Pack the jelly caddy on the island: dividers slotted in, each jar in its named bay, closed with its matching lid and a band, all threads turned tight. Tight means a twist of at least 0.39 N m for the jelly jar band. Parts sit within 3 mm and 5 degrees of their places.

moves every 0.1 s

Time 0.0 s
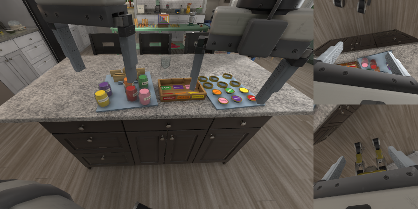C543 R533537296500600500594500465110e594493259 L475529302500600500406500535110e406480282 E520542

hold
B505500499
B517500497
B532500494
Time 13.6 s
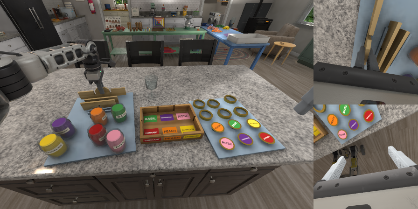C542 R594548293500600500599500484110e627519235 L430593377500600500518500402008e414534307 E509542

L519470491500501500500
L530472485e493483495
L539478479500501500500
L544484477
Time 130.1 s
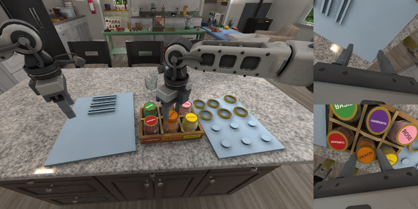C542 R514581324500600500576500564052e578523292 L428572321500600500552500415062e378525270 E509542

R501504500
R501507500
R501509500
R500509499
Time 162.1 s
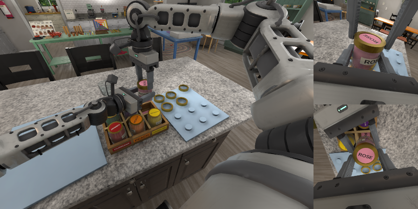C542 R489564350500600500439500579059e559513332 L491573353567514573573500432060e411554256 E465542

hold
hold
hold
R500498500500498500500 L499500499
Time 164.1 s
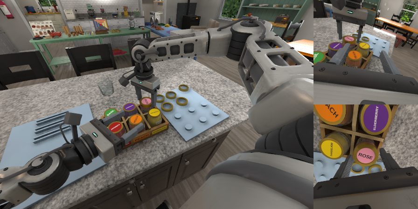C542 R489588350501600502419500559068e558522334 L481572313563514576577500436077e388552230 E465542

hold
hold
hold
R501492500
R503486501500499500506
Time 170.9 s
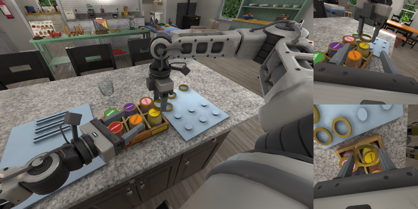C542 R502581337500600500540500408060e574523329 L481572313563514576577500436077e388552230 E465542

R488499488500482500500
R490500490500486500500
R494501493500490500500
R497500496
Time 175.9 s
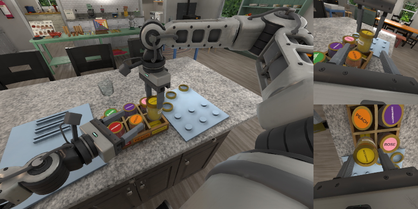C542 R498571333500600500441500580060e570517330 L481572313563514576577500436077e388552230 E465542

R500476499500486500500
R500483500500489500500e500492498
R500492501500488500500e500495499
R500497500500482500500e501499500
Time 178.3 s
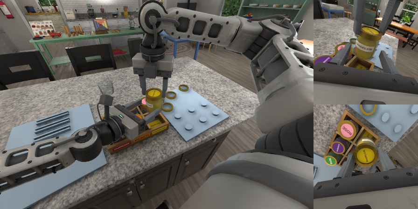C542 R498564333500600500599500487060e569521331 L495573330563514576577500436074e401552248 E465542

R500498500500463500500 L517500520
R500499500500476500500 L511500512
R500499500500488500500 L505499505
hold
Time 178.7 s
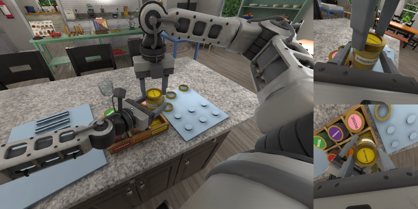C542 R498564333500600500596500527060e569522331 L500573336563514576577500436074e407552254 E465542

R500498500 L500500500
R500498500500500500500
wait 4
L499501499
hold
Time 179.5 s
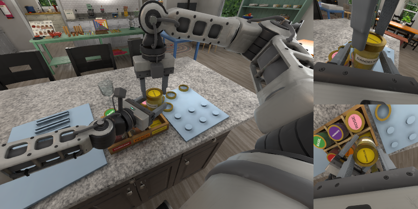C542 R498564333500600500596500527060e569522331 L500573336563514576577500436074e407552254 E465542

hold
hold
L500500500500500500480
hold
hold
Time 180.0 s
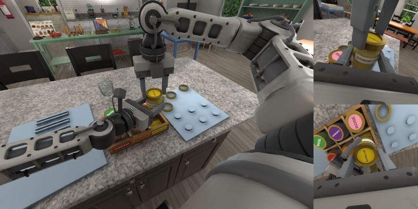C542 R498564333500600500596500527060e569522331 L500573336563514576577500436060e407552254 E465542

hold
R500499499500504500500
R500499499500511500500
R500499500500524500500
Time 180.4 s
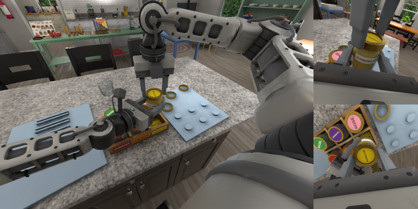C542 R498564333500600500598500520060e569522331 L500573336564514576577500436060e406552254 E465542

R500499500500538500500
R500499500500547500500e501495499
R500499499500551500500
R500499499500552500500
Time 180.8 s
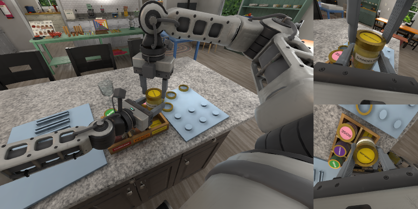C542 R498564333500600500590500457060e569521331 L500573336564514576577500436060e407552254 E465542

R500499499500552500500
R500499500500553500500e501496499
R500499500500553500500
R500499500500553500500
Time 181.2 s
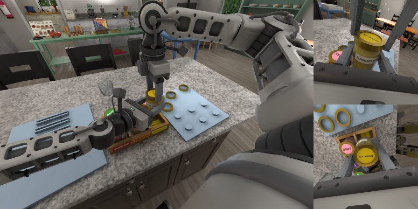C542 R498564333500600500533500406060e569520331 L500573336564514576577500436060e406552254 E465542

R500499499500553500500e501496499
R500499499500553500500
R500499499500552500500
R500499500500552500500
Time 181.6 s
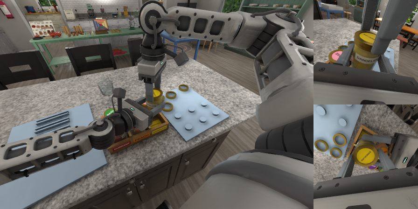C542 R498564333500600500457500410060e569518330 L500573336564514576577500436060e406552254 E465542

R500499500500551500500e500495499
R500499500500544500500
R500499499500533500500
R500499499499524500500
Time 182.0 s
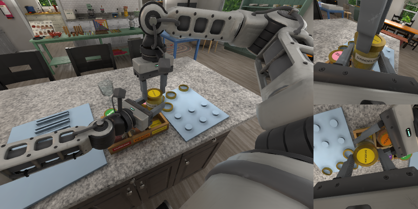C542 R498564333500600500412500453060e570517330 L500573336564514576577500436060e406552254 E465542

R500499500499518500500
R500499500500515500500
R500499499500514499500
R500499500500511500500
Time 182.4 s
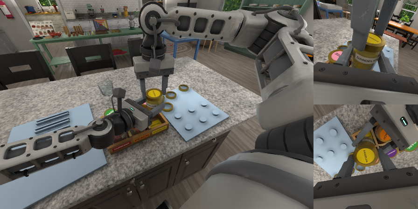C542 R498564333500600500403500475060e569517330 L500573336565514575576500435060e406552254 E465542

R500499500500506500500
hold
R500499500500503500500
hold
R500499500500504500500
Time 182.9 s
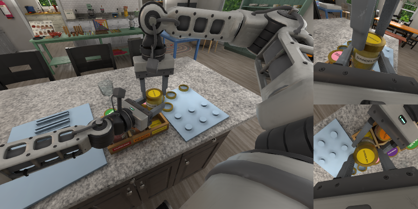C542 R498564333500600500403500478059e569517330 L500573336565514575575500434060e406552254 E465542

R500499500500507500500
R500499500500509500500
R500499501500509500500e501496499
R500499501500509500500
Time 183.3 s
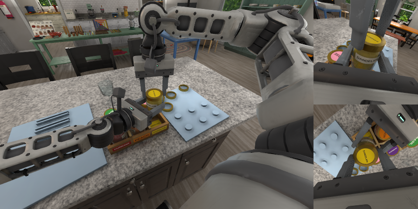C542 R498564333500600500401500483059e569517330 L500573335566514574575500433060e406552253 E465542

hold
hold
L499499501500496500517
hold
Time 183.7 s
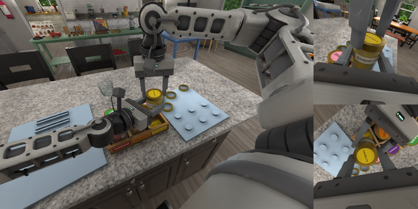C542 R498564333500600500401500487059e570516330 L500573335566514574574499433068e406552253 E465542

hold
L501501500
L500501499
L495501494
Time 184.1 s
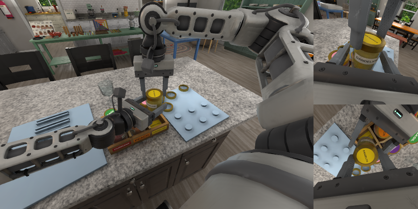C542 R498565333500600500400500490059e570516330 L500573336564514576576499435077e406552254 E465542

R499499499500499500500 L489500487
R499503499500496500500 L480500477
R500508499500492500500 L471500470
R500513500500487500500 L462500474
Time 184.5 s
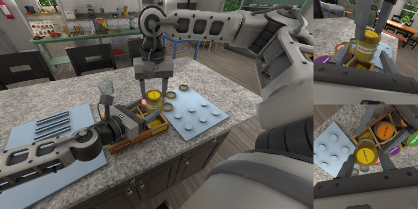C542 R498567333500600500401500484059e569517330 L492573327564514576577499436077e398552245 E465542

R500517500500483500500 L455500482
R500521500500483500500 L450500490
R500524499500485500500 L449500495
R500528499500490500500 L450500497
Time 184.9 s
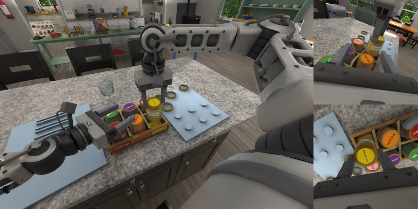C542 R498574333500600500407500463059e570521331 L474573321564514576577500436077e387552228 E465542

R500531500 L453500498
R500525500500499500500 L465500499
R501516500 L478500499
R500507500 L490499499
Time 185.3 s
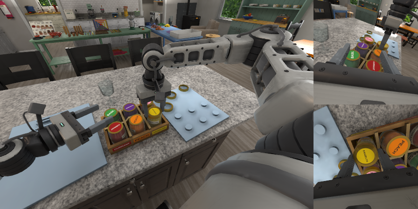C542 R498586333500600500410500457059e569526331 L456573321564514576576499436077e384554218 E465542

R500503500500500500510
R500501500500500500509
L500500501
hold
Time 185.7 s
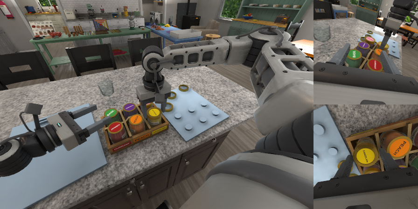C542 R498588333500600500410500457068e569526332 L454573321564514576577499436077e384554217 E465542

hold
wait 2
R501491500e500494499
R502484503500499500506e503491498
R508485512500494500500
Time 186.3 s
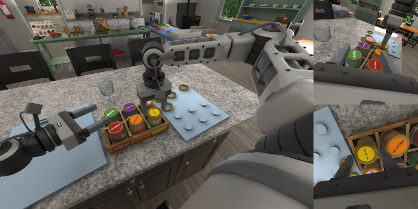C542 R498584333500600500410500457073e570524331 L454573321564514576577499436077e384554217 E465542

R515490523500488500500
R520495532500484500500
R523499537500482500500
R525503538500481500500
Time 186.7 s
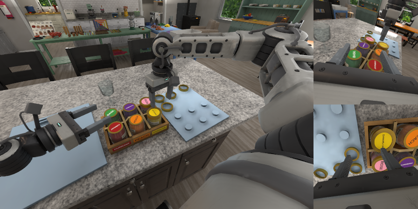C542 R506582346500600500421500438074e576525329 L454573321564514576577499436077e384554217 E465542

R525505538500480500500
R524506538500480500500
R524508538501481500500
R524509538501481500500
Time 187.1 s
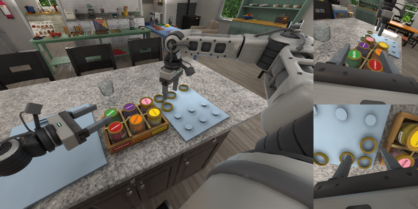C542 R516584360500600499440499420074e580527327 L454573321564514576577499436077e384554217 E465542

R524510537500480500500e500502500
R524511537500480500500e496499502
R524511538501480500500e494500503
R524510538501480500500e491504505
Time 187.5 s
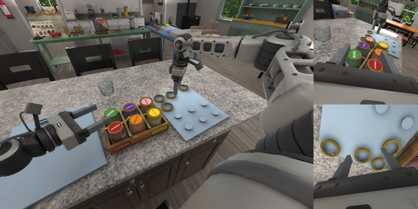C542 R528589379500600500468500405074e578528328 L454573321564514576577499436077e384554217 E465542

R524510537500480500500
R524511537500480500500
R522510536501481500500
R518508529501485500500
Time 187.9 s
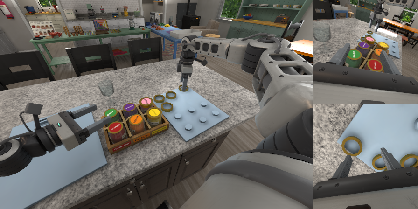C542 R538594395500600499497499400074e571531331 L454573321564514576577499436077e384554217 E465542

R512505520501490500500
R506503510501494500500
hold
hold
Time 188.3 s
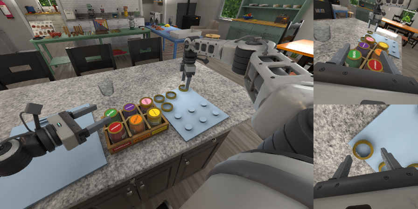C542 R541595400500600500507500400074e567532333 L454573321564514576577500436077e384554217 E465542

hold
R500503502
R500508505
R500515505
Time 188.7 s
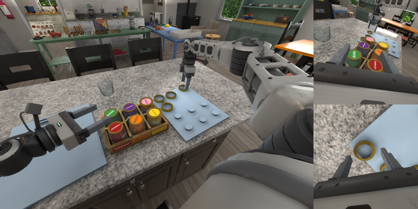C542 R542597401500600500507500400074e565533333 L454573321564514576577499436077e384554217 E465542

R499518503
R500516502
R500512501
R500506500
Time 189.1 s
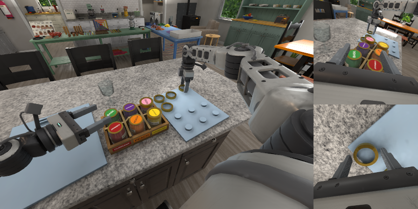C542 R541604402500600500507500400074e562536334 L454573321564514576577499436077e384554217 E465542

R500502500
hold
hold
R500500500500500499472
hold
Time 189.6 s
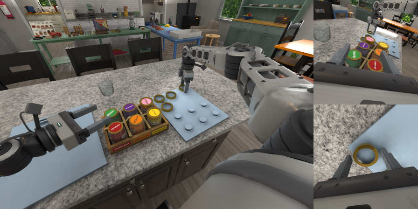C542 R541604402500600500507500400074e562536334 L454573321564514576577499436077e384554217 E465542

hold
hold
hold
hold
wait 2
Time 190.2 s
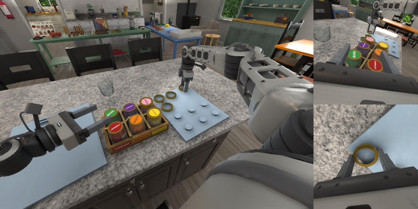C542 R541604402500600500507500400060e562536334 L454573321564514576577499436077e384554217 E465542

R499492499
R497484497500499500500
R488480489500494500500
R478482481499488500500
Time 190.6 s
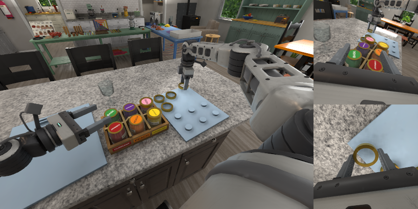C542 R539599400500600500511500401060e565533333 L454573321564514576577499436077e384554217 E465542

R471483475500484500500
R467484472500481501500
R467485470499481501500
R466486470499481500500e501490499
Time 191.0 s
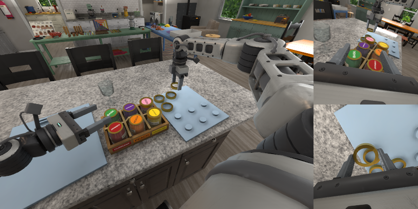C542 R527592390500600501533501406060e570530332 L454573321564514576577499436077e384554217 E465542

R466486470499481500500
R465485469499480500500
R466486470500480500500
R466487470500481500500
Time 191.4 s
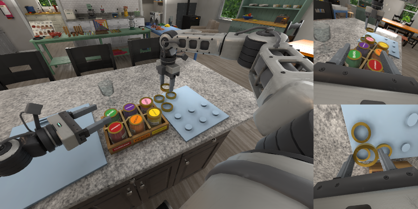C542 R511585375500600500562500422060e568526332 L454573321564514576577499436077e384554217 E465542

R465489470499481500500
R465491470499481500500
R465494469500481500500
R465496469500481501500e480494504
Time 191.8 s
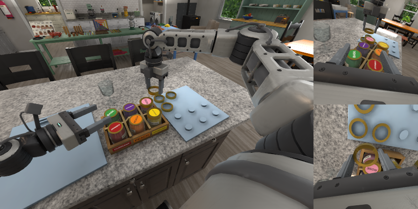C542 R498582364501600500580499440060e562525334 L454573321564514576577499436077e384554217 E465542

R464499469500481501500
R464499469500481500500
R464500468499481500500
R466500470499482500500
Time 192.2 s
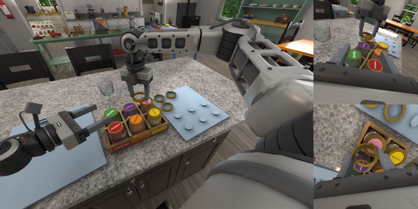C542 R482580350500600500594500465060e551523335 L454572321564514576577499436077e384554217 E465542

R474500476500486500500
R482500484500490500500
R491500492
hold
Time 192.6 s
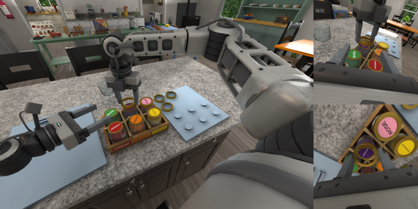C542 R471581341501600500599499484059e543523336 L454572321564514576577499436077e384554217 E465542

R500500500500500501500
hold
hold
R500505501
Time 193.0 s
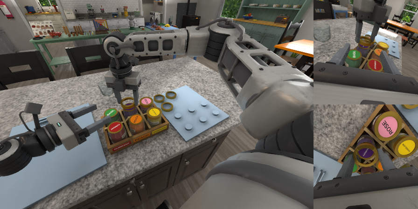C542 R471581341500600500599500484059e543523336 L454572321564514576577499436077e384554217 E465542

R500510501
R501512500
R501511500
R500509501
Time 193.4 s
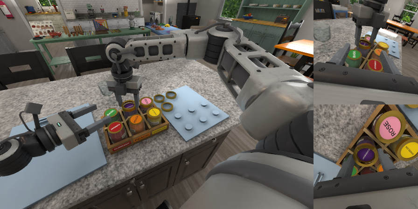C542 R471585341500600500599500484059e543525336 L454572321564514576577499436077e384554217 E465542

R500508500
hold
hold
R500504500
hold
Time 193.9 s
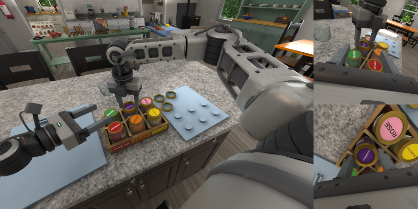C542 R471586341500600500599500484059e543526336 L454572321564514576577500436077e384554218 E465542

R500504500500501500500
R500504500500508500500
R500504500500517500500e498498500
R500504500500532500500e498497500
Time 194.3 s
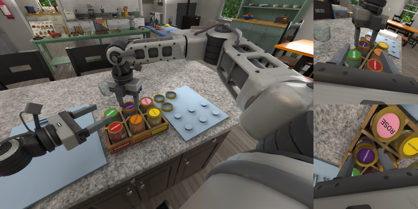C542 R471587341500600500594500466059e543525336 L454573321564514576577500436077e384554217 E465542

R500504500500545500500e498499500
R500504500500551500500e498500500
R500504500500554500500e498499500
R500504500500555500500e498499500
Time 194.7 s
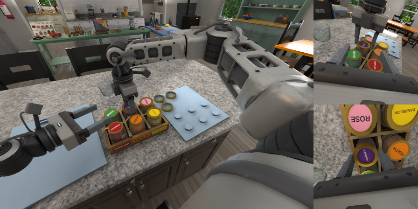C542 R471587341500600500545500411059e543525336 L454573321564514576577500436077e384554217 E465542

R500504500500554500500e498499500
R500504500500554500500e498499500
R500504500500555500500e498499500
R501505500500555500500e498499500
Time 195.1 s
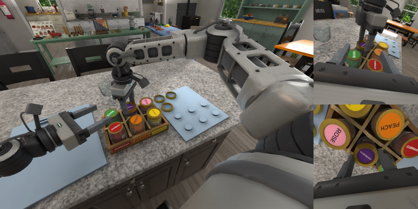C542 R471587341500600500467500405059e543524336 L454573321564514576577500436077e384555217 E465542

R501505500500554500500e498499500
R501505500500554500500e498499500
R501505500499555500500e500497499
R501505500499555500500e500497499
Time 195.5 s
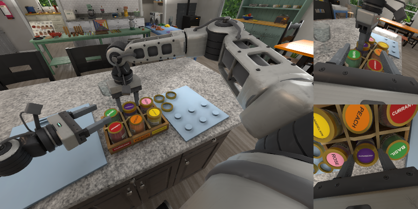C542 R471586341500600500409500458059e543521336 L454572321564514576577500436077e384554218 E465542

R501505500500555499500e499500500
R501505500500555500500
R501505500499555500500
R501505500499554500500
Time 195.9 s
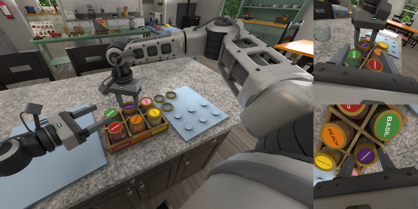C542 R471587341500600500407500536059e542521336 L454573321564514576577500436077e384554217 E465542

R501505499500554500500
R501505499500554500500e500495499
R501505499500550500500
R501505500500539500500
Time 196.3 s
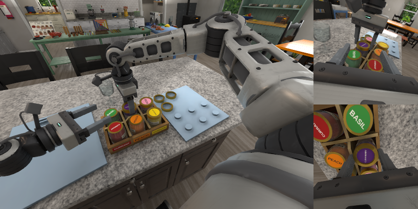C542 R471587341500600500455500589059e542519335 L454572321564514576577500436077e384554218 E465542

R501505500500526500500
R501505499500513500500
hold
hold
R501499500
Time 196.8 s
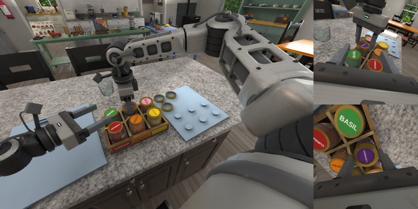C542 R471587341500600500471500596059e542519335 L454572321564514576577500436077e384554217 E465542

R501492500499498500500
R500482500500493500500
R499473499500488500500
R499471499500485500500
